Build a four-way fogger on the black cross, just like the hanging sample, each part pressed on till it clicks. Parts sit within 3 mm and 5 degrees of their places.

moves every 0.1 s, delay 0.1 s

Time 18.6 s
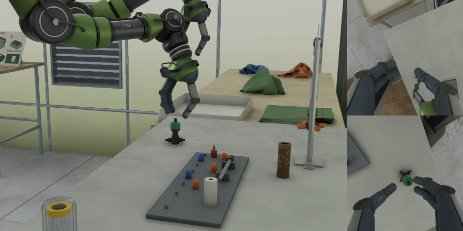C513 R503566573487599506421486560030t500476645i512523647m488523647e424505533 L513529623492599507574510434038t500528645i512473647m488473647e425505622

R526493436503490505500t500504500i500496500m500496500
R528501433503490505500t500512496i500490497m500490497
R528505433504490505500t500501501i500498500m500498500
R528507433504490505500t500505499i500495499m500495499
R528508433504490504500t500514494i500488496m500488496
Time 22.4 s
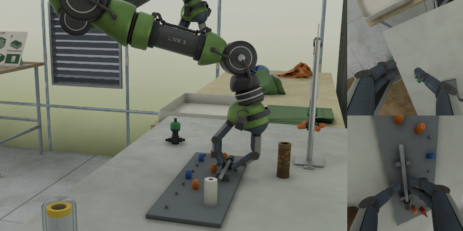C513 R530583508467594510410465527018t500481645i512517646m488517646e452491507 L513529622492599507574510434038t500528645i512473647m488473647e425506622

hold
Rt500504500i500497500m500497500
Rt500505500i500496500m500496500
Rt500505500
Rt500505500i500496500m500496500
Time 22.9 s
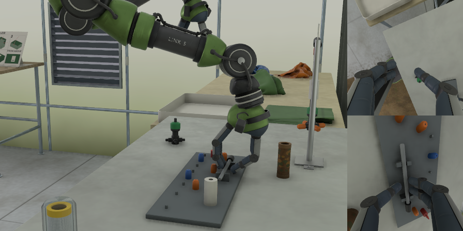C513 R530584508467594510410466527013t500485646i512515646m488515646e453490507 L513529622492599507574510434038t500528645i512473647m488473647e425506622

Rt500505500i500496500m500496500
Rt500505500i500496500m500496500
Rt500505500i500496500m500501500
Rt500501500i500500501m500499500
Rt500507496i500494497m500494497
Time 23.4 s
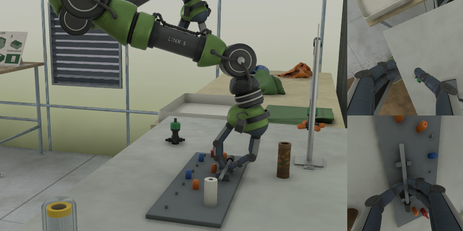C513 R530583508467594510410466527004t500490646i512512647m488513647e453490507 L513529622492599507574510434038t500528645i512473647m488473647e425506622

Rt500514492i500488494m500487495
Rt500520489i500483492m500483493
Rt500518490m500484493
hold
hold
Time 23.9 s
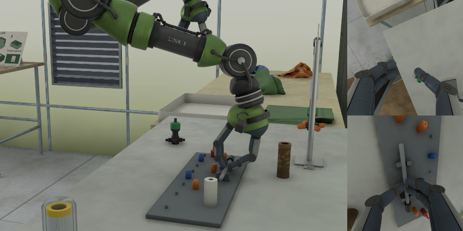C513 R530584508467594510410466527000t500493644i512510646m488510646e453490507 L513529622492599507574510434038t500528645i512473647m488473647e425506622

hold
R498494500
R498488500499499499500t500514493i500486494m500486494
R498480502496496497500t500510495i500489495m500489495
R496473506492493495500t500506498i500492497m500492497
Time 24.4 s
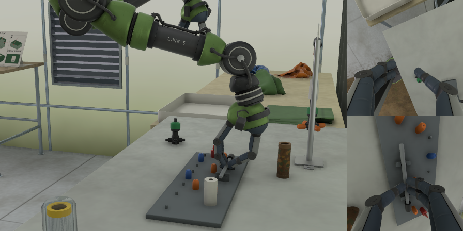C513 R530581508468594508409467526000t500493644i512510646m488510646e450493508 L513529622492599507574510434038t500528645i512473647m488473647e425506622

R492470513488489492500t500502500i500495498m500495498
R489470518485487490500t500501500i500496498m500496498
R487474524483485490500m500497499
R486477527483485489500t500503499
R485480529483485489500i500497499m500498500
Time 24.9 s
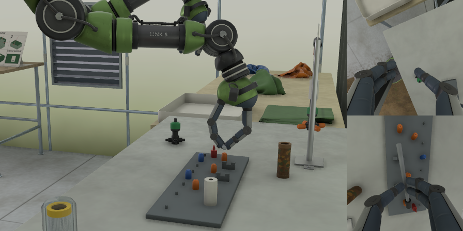C513 R527570515481597485403483515002t500491645i512510646m488510646e435503514 L513529622492599507574510434038t500528645i512473647m488473647e425506622

R485483530483485489500
R484485531483485489500
R484486531483484489500
R483487531482484489500
R483488532482485489500
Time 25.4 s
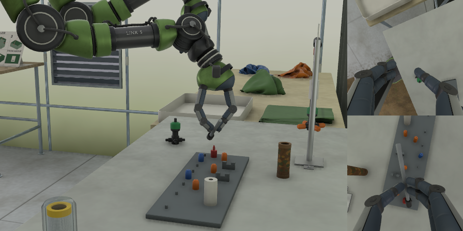C513 R522564527502592460400500495002t500491645i512510646m488510646e422509519 L513529622492599507574510434038t500528645i512473647m488473647e425505622

R484489532483485489500
R484490532483485489500
R484491532483485489500
R483491532483485489500
R483491531483485489500
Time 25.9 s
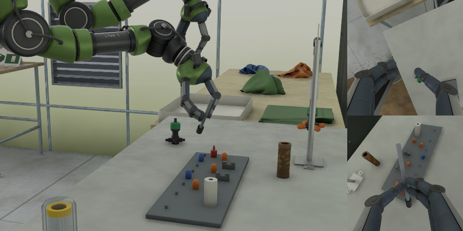C513 R517560538523579443404510475002t500491645i512510646m488510646e414511522 L513529622492599507574510434038t500528645i512473647m488473647e425505622

R483490531483484489500
R483491531483484489500
R484491531483484489500
R484492531483485489500
R484492531483485489500
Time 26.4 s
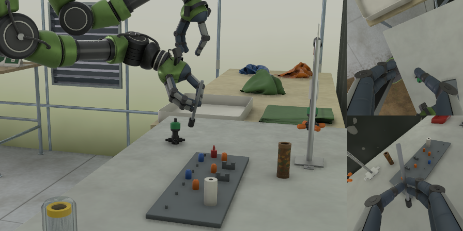C513 R512556551547559434414515452002t500491645i512510646m488510646e406513522 L513529622492599507574510434038t500528645i512473647m488473647e425505622

R484491531483485489500
R483492530483485489500
R483492530483484489500
R483493530483484489500
R484494530483484489500
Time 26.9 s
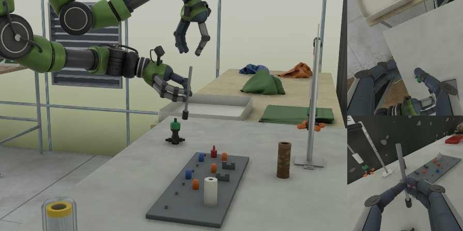C513 R505552565570531436430512430002t500491645i512510646m488510646e401514523 L513529623492599507574510434038t500528645i512473647m488473647e425505622

R484495530483485489500
R484498530483485489500
R485500528483485489500
R487504523486487491500
R490506516489490493500t500504499m500497499
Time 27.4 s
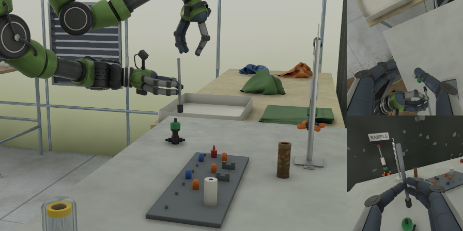C513 R501551576584508446446504416002t500491645i512510646m488510646e400514524 L513529623492599507574510434038t500528645i512473647m488473647e425505622

R494505509494494496500
hold
hold
hold
hold
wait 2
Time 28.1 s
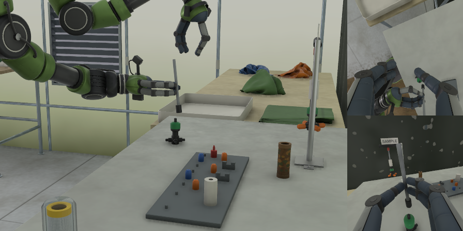C513 R499552579588500452452500412002t500491645i512510646m488510646e400513525 L513529623492599507574510434038t500528645i512473647m488473647e425505622

R499499497
hold
hold
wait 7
R498502500502500500500
R498506501504500500500
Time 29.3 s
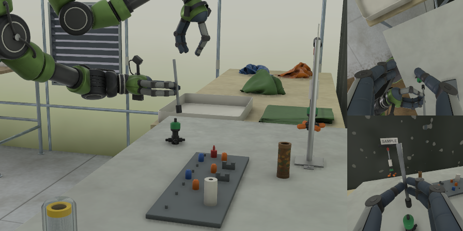C513 R499552579588500452452500412002t500491645i512510646m488510646e400513525 L513529623492599507574510434038t500528645i512473647m488473647e425505622

R498510502505500501500
R498512501
R498513501
R498512500501500500500
R499510500
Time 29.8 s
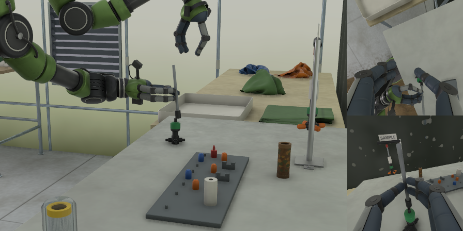C513 R498557580588503452452504412000t500493645i512509646m488508646e401513528 L513529623492599507574510434038t500528645i512473647m488473647e425505622

R499508499t500504498i500497499m500497499
Rt500504498i500497499m500497499
Rt500504498m500497499
Rt500504498i500497499m500497499
Rt500505498i500497499m500497499
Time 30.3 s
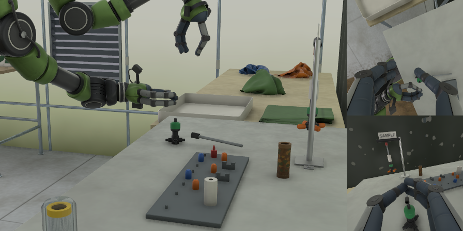C513 R498559580588503452452504413000t500496643i512506645m488506645e402512529 L513529623492599507574510434038t500528645i512473647m488473647e425505622

Rt500505498i500496499m500496499
Rt500499501i500501501m500501501
Rt500498501
hold
R499499500
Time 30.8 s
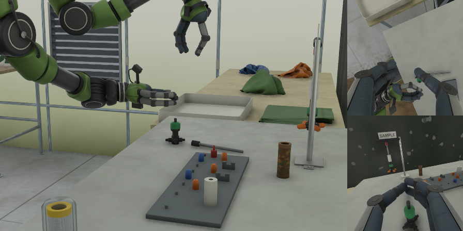C513 R498559580588503452452504413000t500495644i512507646m488507646e402512529 L513529623492599507574510434038t500528645i512473647m488473647e425505622

Rt500507497i500494498m500494498
Rt500512494i500491496m500490496
Rt500512494i500490496m500490496
Rt500507497i500494498m500494497
Rt500500501i500499500m500500499
Rt500498501i500501500m500501500
Rt500499501i500501500
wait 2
R500499499503502500500t500498500i500501500m500501500
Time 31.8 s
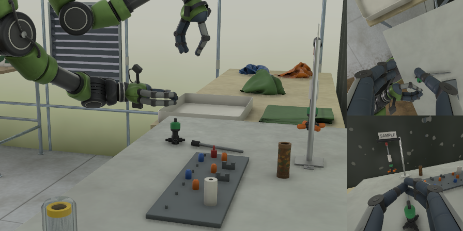C513 R498559580588503452452504413000t500497644i512506646m488506646e402512529 L513529623492599507574510434038t500528645i512473647m488473647e425505622

R501499499507504499500t500492501i500506501m500506501
R502498499512507499500t500486501i500510501m500510501
R503498498516510498500t500486501i500510501m500510501
R504497498520512498500
R505496498522513498500m500504500
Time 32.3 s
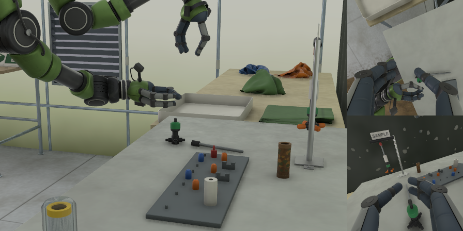C513 R500559579583510445444518419016t500483645i512516647m488516647e405511534 L513529623492599507574510434038t500528645i512473647m488473647e425505622

R505497497522513497500
R505497497522513497500
R506496497522512496500
R506496497523512496500
R506496497523512495500
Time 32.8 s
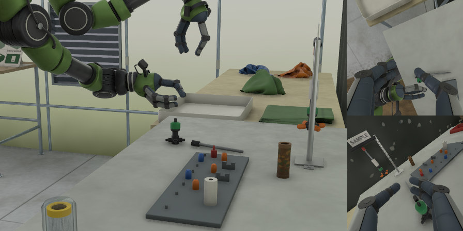C513 R502558579574524437434541438019t500481645i512517647m488518647e409508539 L513529623492599507574510434038t500528645i512473647m488473647e425505622

R505497497523512495500
R505497497522512495500
R505497496522511495500
R505496496522511494500
R505496496523511493500
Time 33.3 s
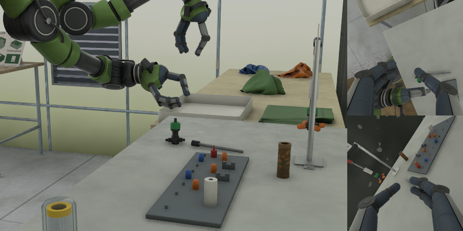C513 R504558577565541436429563468019t500481645i512517647m488518647e413505544 L513529623492599507574510434038t500528645i512473647m488473647e425505622

R505496496522511493500
R505496496522511493500
R505497496522511493500
R505497496522511492500
R505497496522511492500
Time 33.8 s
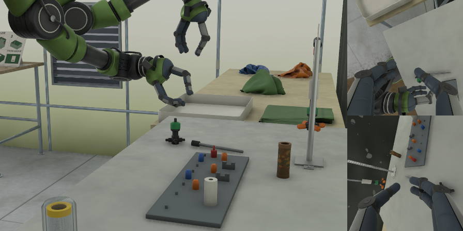C513 R506557576561552440433574497019t500481645i512517647m488518647e415504545 L513529623492599507574510434038t500528645i512473647m488473647e425505622

R505497496522511491500
R505497496522511491500
R505497495521511491500
R505497496521511491500
R505497496521511490500
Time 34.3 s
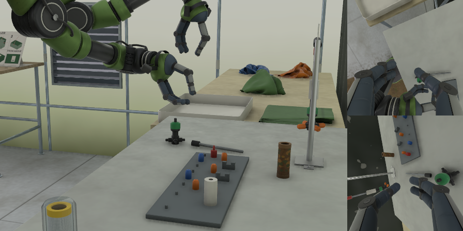C513 R509556575560563450446578533019t500481645i512517647m488518647e417503545 L513529623492599507574510434038t500528645i512473647m488473647e425505622

R504497495521511490500
R504497495521511490500
R504497495521511490500
R504497496521512489500
R505497496521512489500
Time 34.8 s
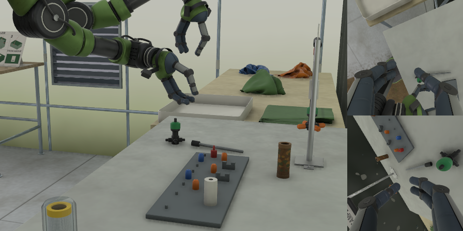C513 R511556574562567460464570562019t500481645i512517647m488518647e418503544 L513529623492599507574510434038t500528645i512473647m488473647e425505622

R505498496520512489500
R505498495520512489500
R504498496520512489500
R504498496520512489500
R504498496519513489500
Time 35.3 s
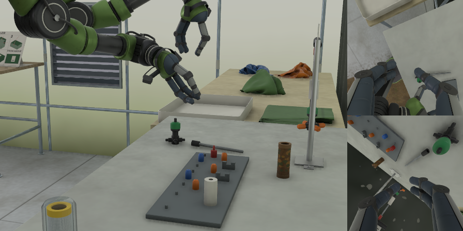C513 R513555573566568467484555582019t500481645i512517647m488518647e419503543 L513529623492599507574510434038t500528645i512473647m488473647e425505622

R505499495519513489500
R505500495519513488500
R505501496519513488500
R504501496519513488500
R504502497519514489500
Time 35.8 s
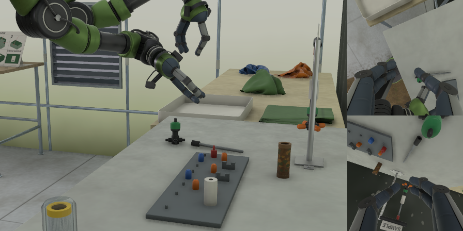C513 R516556572572564473510529595019t500481645i512517647m488518647e421503542 L513529623492599507574510434038t500528645i512473647m488473647e425505622

R503502497518514489500
R503503497518514489500
R503504497518514489500
R503504497518515489500
R502504497518515489500
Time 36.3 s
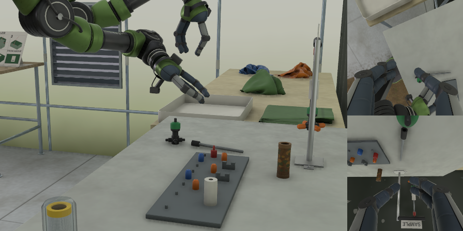C513 R518557571577559474531502595019t500481645i512517647m488518647e422502543 L513529623492599507574510434038t500528645i512473647m488473647e425505622

R501503498514512492500
hold
R500500499504503498500
hold
hold
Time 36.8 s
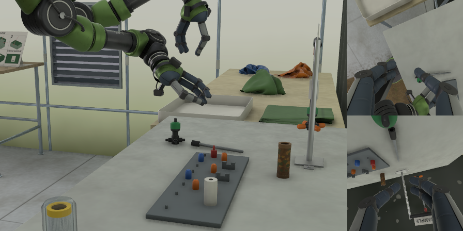C513 R519558571578556473541488590019t500481645i512517647m488518647e423502543 L513529623492599507574510434038t500528645i512473647m488473647e425505622

hold
R500501498505505496500
R500503498511510493500
R501504498515514491500
R501505498517516490500
R501505498517516490500
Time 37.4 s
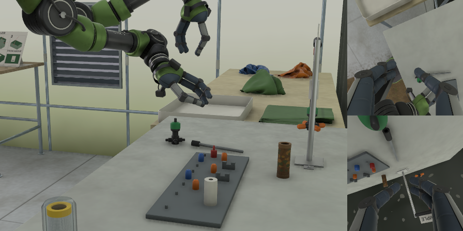C513 R519559571579554470548475584019t500481645i512517647m488518647e425501543 L513529623492599507574510434038t500528645i512473647m488473647e425505622

R501505498517517490500
R501505499517517491500
R501505499517517491500
R501504499517517491500
R500504499517518491500
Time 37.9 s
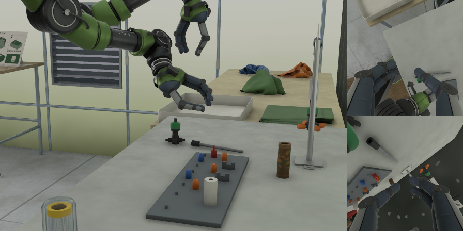C513 R520561570578550464561450562019t500481645i512517647m488518647e427499544 L513529623492599507574510434038t500528645i512473647m488473647e425505622

R500504499516518492500
R500505499516518492500
R501505499516518492500
R501505499516519493500
R501504499516519493500
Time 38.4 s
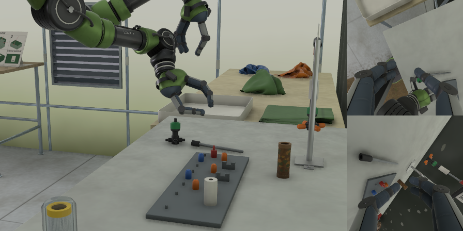C513 R521563570574550456565431532019t500481645i512517647m488518647e430498545 L513529623492599507574510434038t500528645i512473647m488473647e425505622

R500504499516519493500
R500504499516519494500
R500504499516519494500
R501503499517519495500
R500503499516519495500
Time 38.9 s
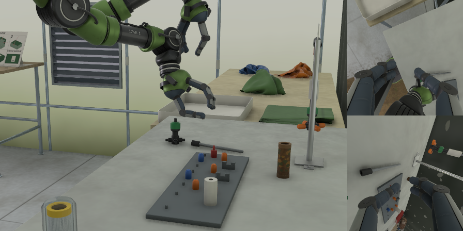C513 R521566570566554448563422498019t500481645i512517647m488518647e432496545 L513529623492599507574510434038t500528645i512473647m488473647e425505622

R501503499516520495500
R500504499516520496500
R500504498516520496500
R500504499516520497500
R500503498516520497500
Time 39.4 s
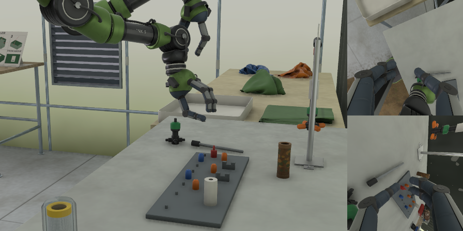C513 R521568570555562444552423465019t500481645i512517647m488518647e434496543 L513529623492599507574510434038t500528645i512473647m488473647e425506622

R501503498516520498500
R501503498516520498500
R500503498516520499500
R500503499516520499500
R500503499516520499500
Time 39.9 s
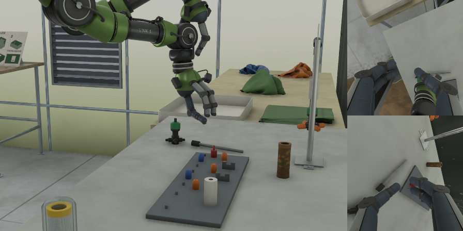C513 R521570570541573445536432436019t500481645i512517647m488518647e436496540 L513529623492599507574510434038t500528645i512473647m488473647e425506622

R500503498516520500500
R501503498516521500500
R500502498516521501500
R501502498516520501500
R500503498516520501500
